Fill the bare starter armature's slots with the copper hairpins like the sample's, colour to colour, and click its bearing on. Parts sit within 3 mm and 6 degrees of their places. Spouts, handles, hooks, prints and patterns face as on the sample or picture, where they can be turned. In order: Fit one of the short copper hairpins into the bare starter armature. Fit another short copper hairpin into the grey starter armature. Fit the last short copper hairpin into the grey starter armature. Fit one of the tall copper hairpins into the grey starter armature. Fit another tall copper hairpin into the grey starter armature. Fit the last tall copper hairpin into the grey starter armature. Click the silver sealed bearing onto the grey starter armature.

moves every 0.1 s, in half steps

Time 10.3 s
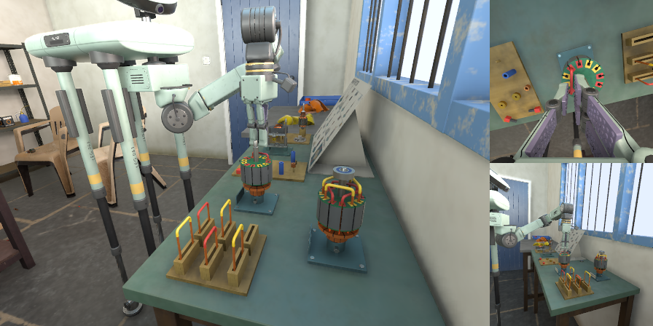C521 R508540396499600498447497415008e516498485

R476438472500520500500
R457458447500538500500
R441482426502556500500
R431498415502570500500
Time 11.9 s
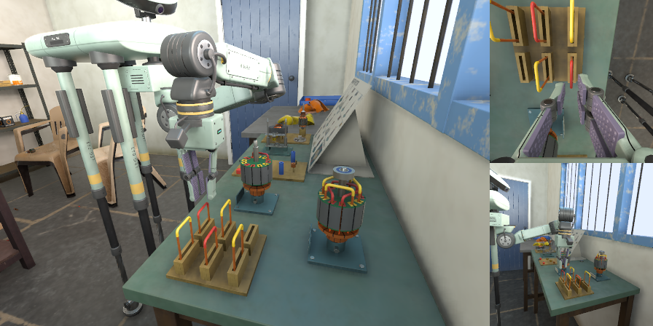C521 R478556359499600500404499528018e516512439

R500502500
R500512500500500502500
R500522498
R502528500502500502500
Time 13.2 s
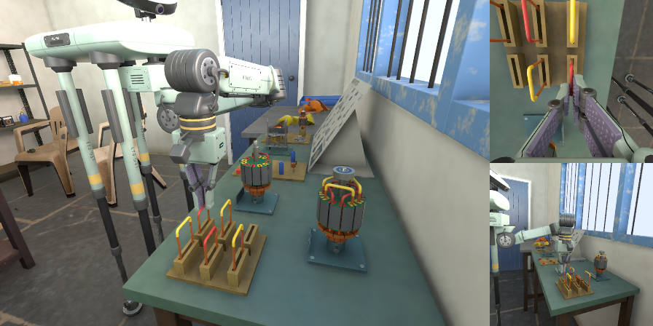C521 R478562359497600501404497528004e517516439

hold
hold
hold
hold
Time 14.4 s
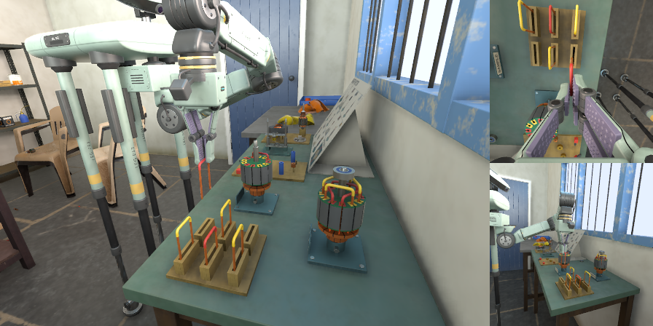C521 R481536364498600500402498521003e514503443

R547440579502482498500
R554464590502482498500
R557480595502484498500
R558492593502486498500
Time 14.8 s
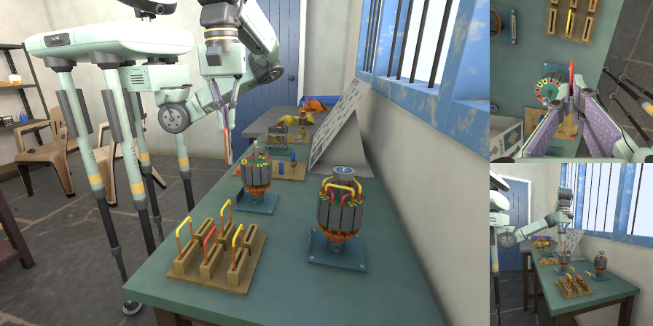C521 R492526382500600499400500509003e517500461

R553502584502488498500
R536518558502492500500
R518528533
R506520511
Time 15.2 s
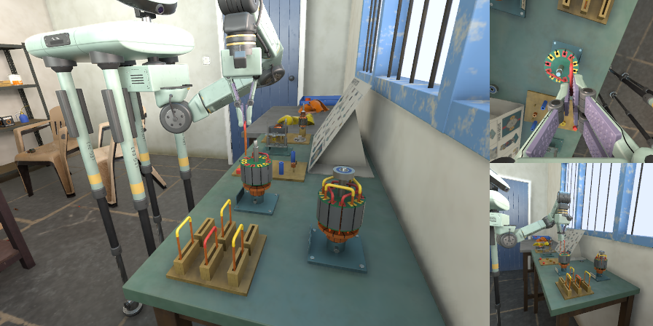C521 R499528394501600500400501503003e519503475

hold
hold
R500514498500498498500e504510499
R500526498
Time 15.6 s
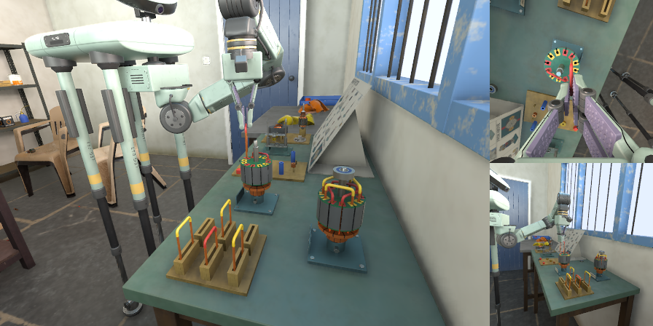C521 R500531395501600500400501503003e520504475

R500528500
R500522500
R500524500e498496511
R500530500e493486518
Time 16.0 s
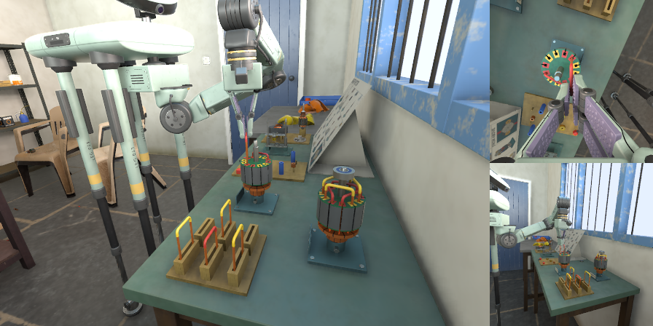C521 R500536395501600500400501502003e520506476

R500538500e497494517
R502544500
R502548500
R500546500
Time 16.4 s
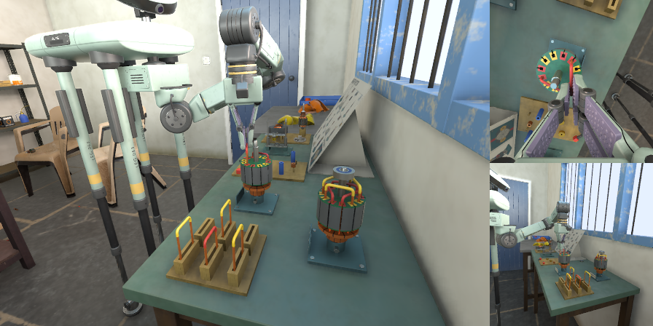C521 R500542395501600500400501502003e521506479

R500544500
R502538500
R502526500
hold
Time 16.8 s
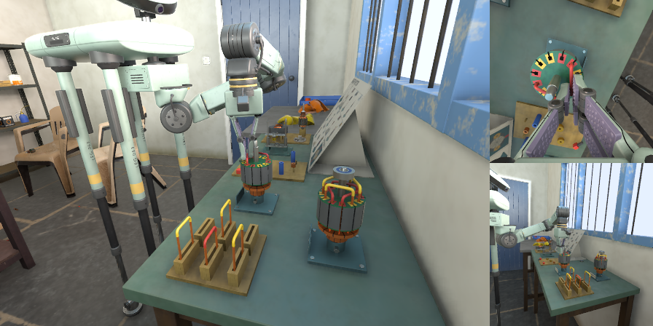C521 R500549395501600500400501502003e522509480

hold
R500508498
R498502498500500500510
R498502498500500500503
R498500500
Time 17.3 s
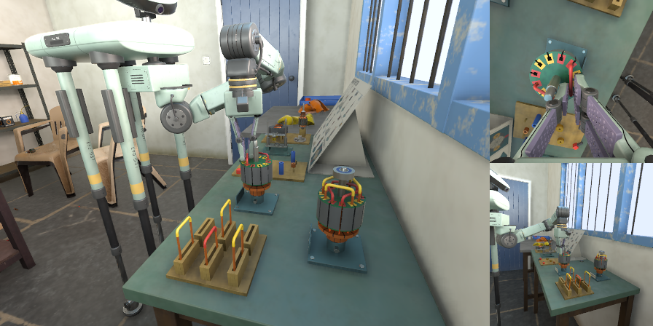C521 R499549394501600500400501502010e521509479

hold
hold
hold
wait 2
R500476500
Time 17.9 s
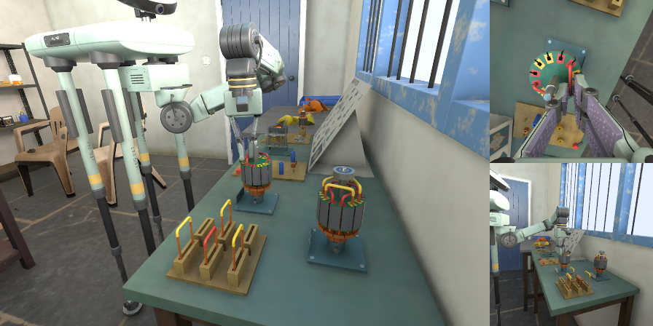C521 R499549395501600500400501502008e521509479

R500448500
R499428496
R498424490502502500510
R491438463500504502500
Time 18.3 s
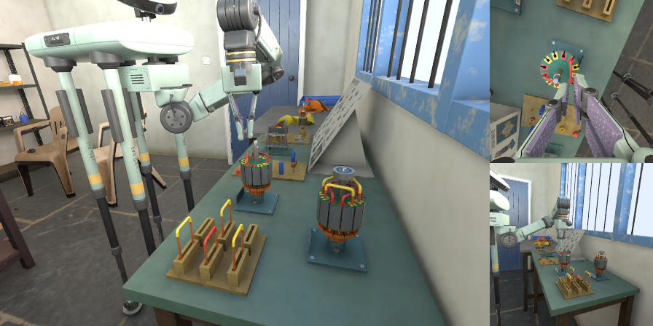C521 R499534393501600500400501503009e519502477

R483458434500506502500
R476478407500508502500
R472492393500512502500
R470502386499514504500
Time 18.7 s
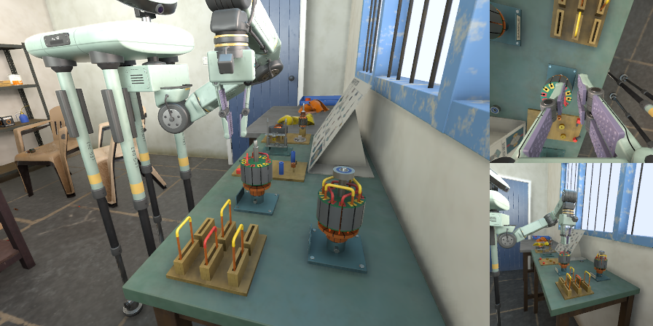C521 R494530373499600501401499510018e516498459

R471510389499512504500
R473520389499512504500
R471528389498514502500
R474544393498514502500
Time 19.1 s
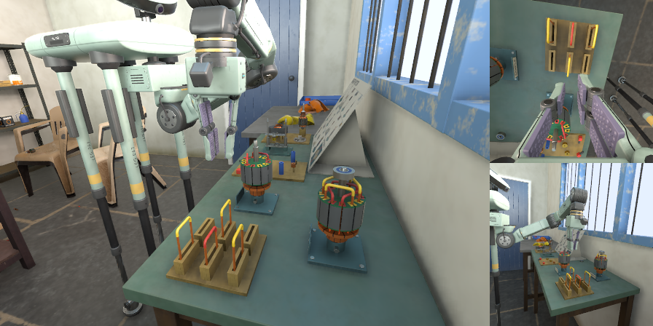C521 R488534351496600502402496519018e509500436

R475558403499514504500
R481578420499512504500
R486592439498510502500
R491584465498508500500
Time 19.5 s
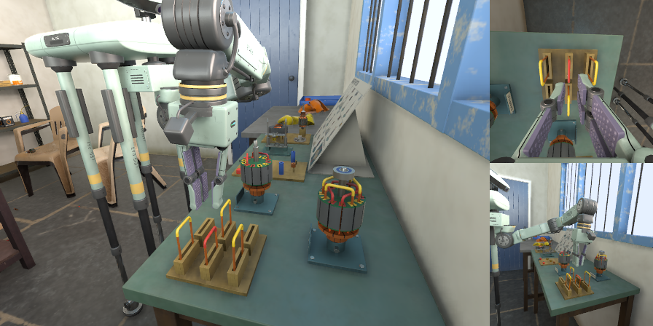C521 R484547337493600503404493527018e504508421

R497564484
R500534498498502500500
hold
hold
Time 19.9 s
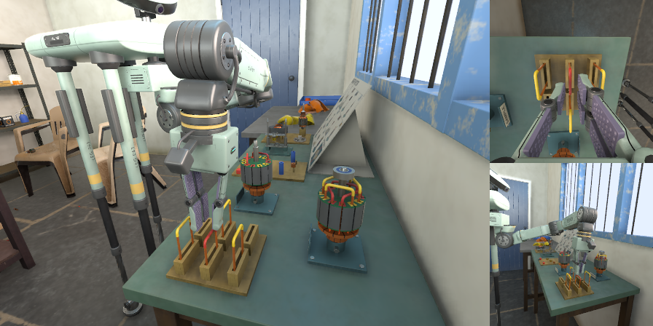C521 R484556335493600502404493529018e505513420

hold
R500512500
R500524500
R500530500
R502528500
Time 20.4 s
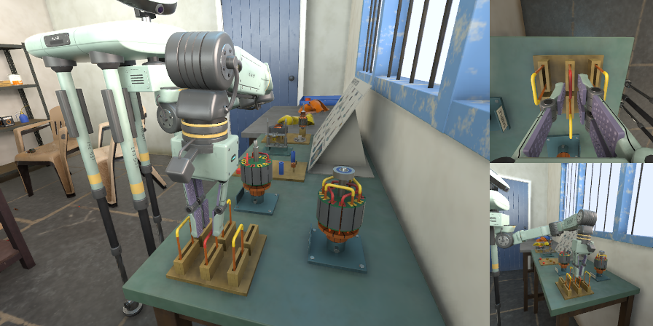C521 R484560335493600502404493529018e506514421

R502518500
hold
hold
R500498500500500500482
hold
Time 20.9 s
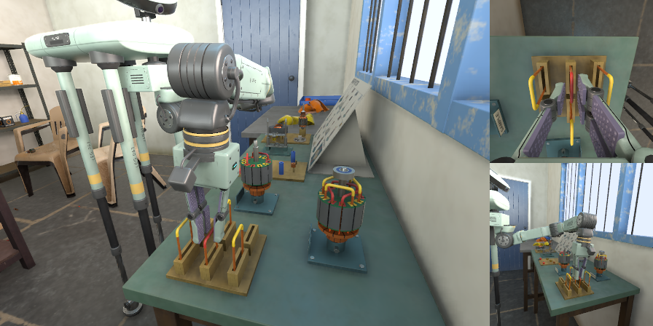C521 R484562335493600502404493529018e506515421

hold
hold
hold
hold
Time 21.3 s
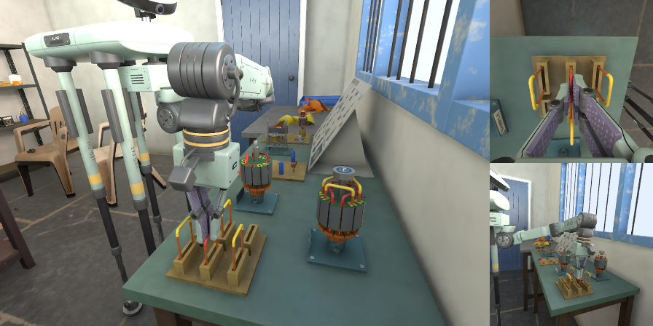C521 R484562335493600502404493529004e506515421

hold
hold
hold
hold
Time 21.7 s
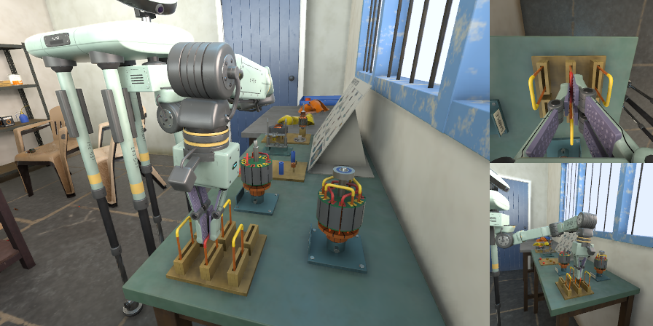C521 R484562335493600502404493529003e506515421

R500500500
hold
hold
R500478500
R500454500
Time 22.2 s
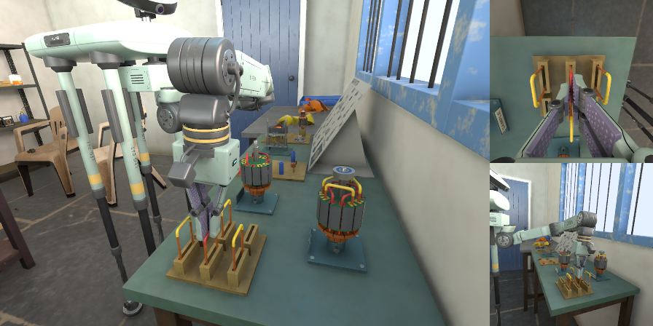C521 R484559335493600502404493529003e506515421

R500426502500504498500
R501408508500510498500
R508400519500520500500
R517404534500528500500
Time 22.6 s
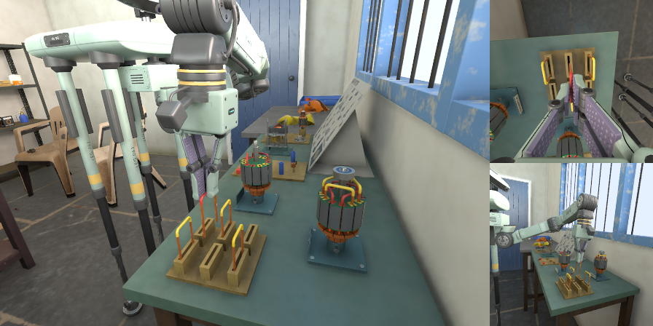C521 R485540337494600502408493538003e503507421

R524414552500534500500
R531428567500536498500
R537446578500536498500
R541460588502536500500
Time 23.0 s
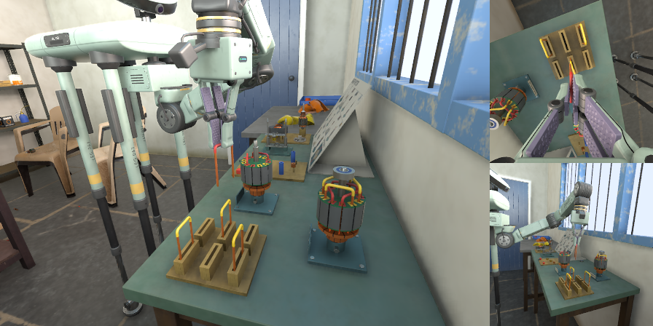C521 R491527350496600502419495558003e506500431

R542474592502536500500
R543484596502536500500e539510578
R545494597500536500500e538514584
R547500597500534500500e533510589
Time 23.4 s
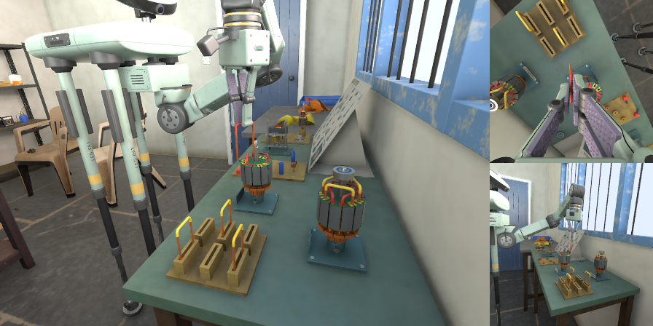C521 R501523372497600503439496579003e514501448

R544510591502532500500e527512589
R536522581502526500500e518506586
R525534554502516500500e509500570
R513534528e505502540
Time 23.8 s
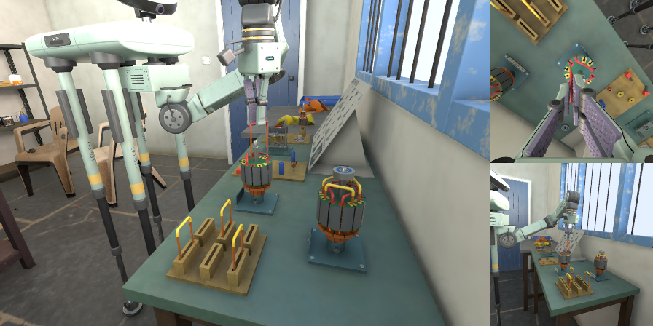C521 R507528386498600504452496588003e518502465

R504524509500502502500e503504518
Re501502506
R500500502500500500500
hold
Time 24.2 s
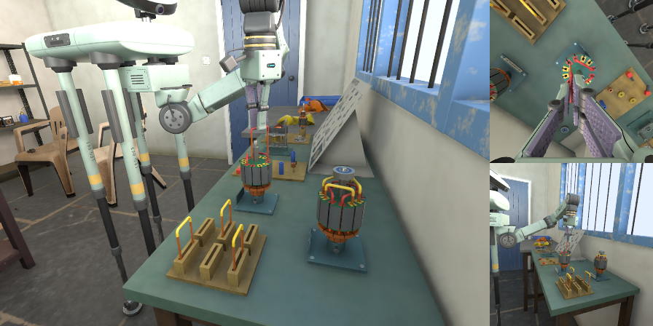C521 R508530387498600504453496588003e519502468

R500502500
R500514500500500498500
R500524500498500498500
R502526500
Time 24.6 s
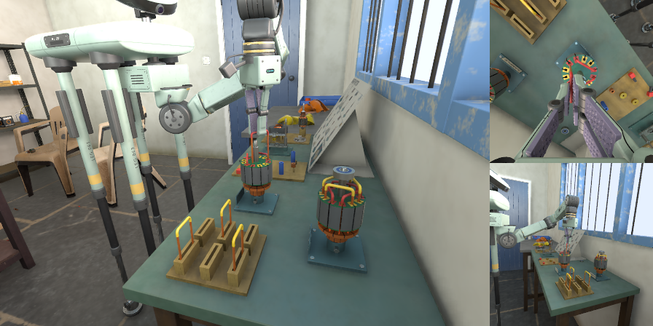C521 R508532387499600503452497588003e519503469

R502522500
R500526500
R500530500
R500538500
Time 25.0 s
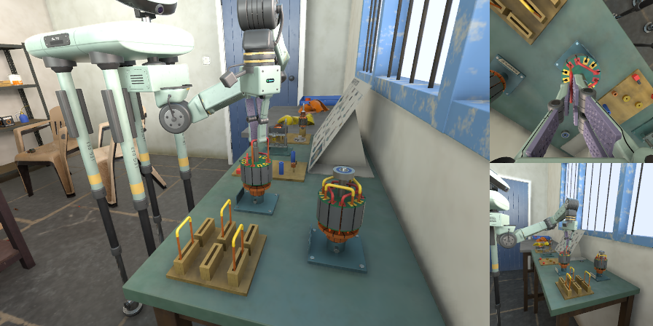C521 R508538387499600502452497588003e520506470

R502546500
R502548500
R502548500
R500544500
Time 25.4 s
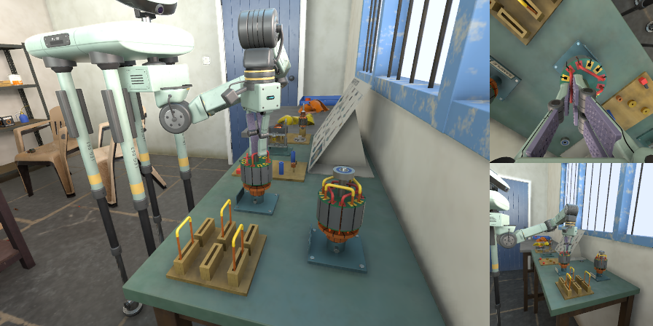C521 R508546387499600502453497588003e522509471

R500540500
R500526498
R502514498
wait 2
R502508498
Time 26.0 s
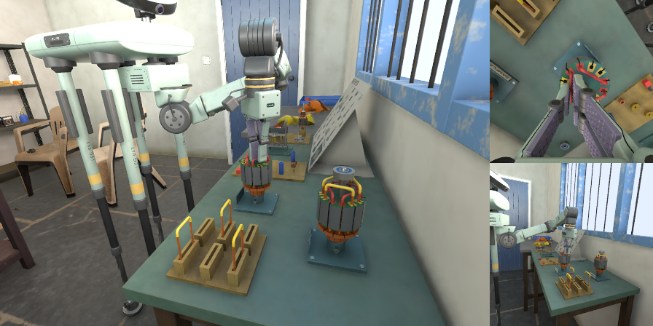C521 R508549387499600502452497588003e522511471

R502502498500500500510
R502502498500500500503
R502500498
hold
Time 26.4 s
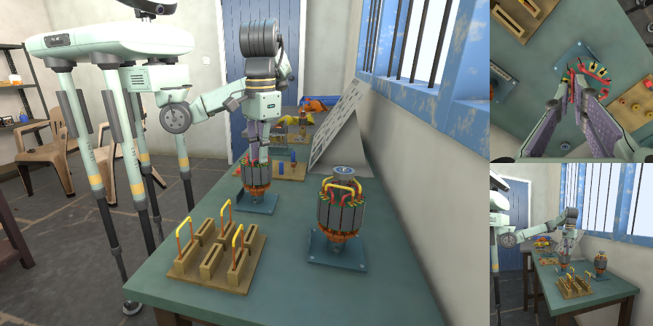C521 R508549386499600503452497588008e522511471

hold
hold
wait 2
R500476500
R500452500
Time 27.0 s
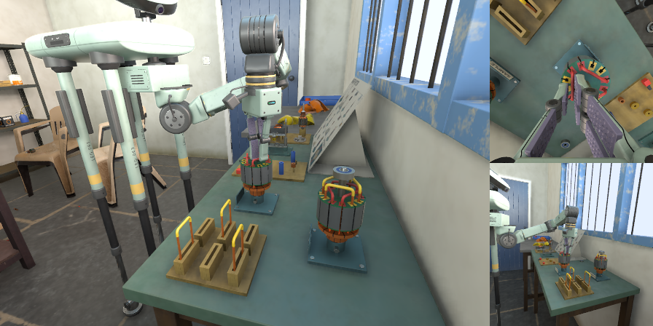C521 R508547386499600503452497588008e522511471

R498434498
R497434494500496500510
R485448474500488500500
R472472450500476500500
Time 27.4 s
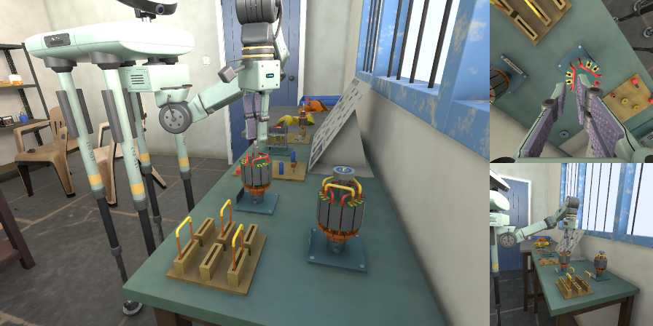C521 R506534383499600502447497585018e519504467

R457490425500460500500
R449504412500448498500
R446522408500442498500
R449540412498440498500
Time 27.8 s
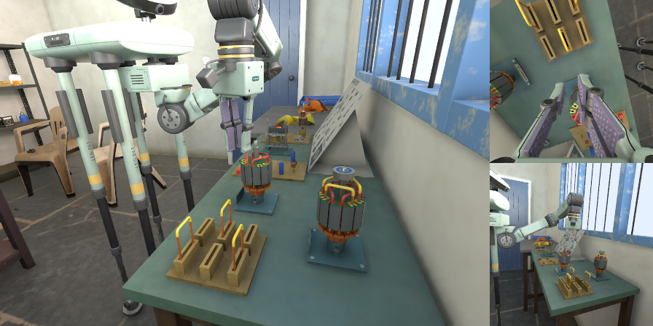C521 R495536365498600502420497560018e514498451

R460562428498440500500
R470578447498446500500
R482574471498462500500
R492558489498478500500e513532491
